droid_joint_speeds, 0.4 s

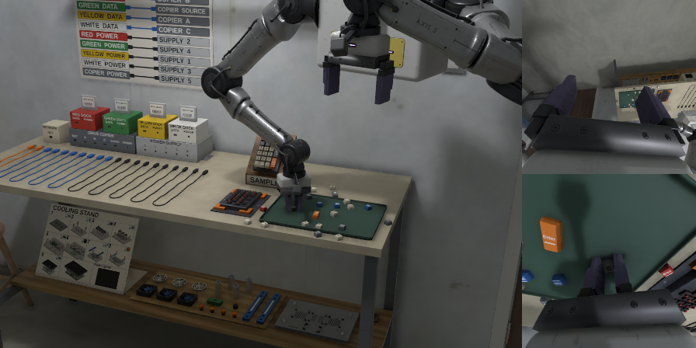R joints 4 53 -95 115 -1 -61 42, 38 -243 20, 0 0 -100, 78 -63 0, 18. L joints 77 41 -58 102 85 -115 57, 523 225 538, 0 0 -100, 0 -100 0, 94. Torso joints 586. Base. Camera 1516 783 800, -74 -58 -35, -62 79 1

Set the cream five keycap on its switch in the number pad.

[0.00, 0.04, 0.00, 0.10, 0.00, -0.05, -0.02, 0.85, 0.00, 0.00, 0.00, 0.00, 0.00, 0.00, 0.00, 0.00, 0.000, 0.000, 0.000, 0.000]
